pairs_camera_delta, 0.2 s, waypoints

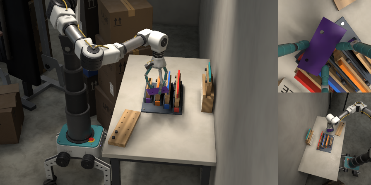R 100 -22 2176, 1 82 57, -23 -55 80, 54, tips 0 -39 199, 27 15 198, -26 16 199. Base. Camera 1381, 0 -82 -57

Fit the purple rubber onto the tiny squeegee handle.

position x=-18 y=-25 z=+36 rotation rx=+0.1 ry=-20.9 rz=-13.8 grip=-16 thumb thumb_x=+0 thumb_y=+19 thumb_z=-3 index index_x=-5 index_y=-12 index_z=-3 middle middle_x=+6 middle_y=-14 middle_z=-3
